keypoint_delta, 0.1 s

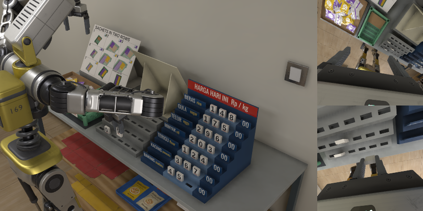R -195 923 1294, 11 99 11, 70 1 -71, 29. L -393 573 1614, 0 100 0, 88 0 -47, 110. Base. Camera 1043, -1 53 85, 100 2 0

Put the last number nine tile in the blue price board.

R539501462508500492494500506 L500500500
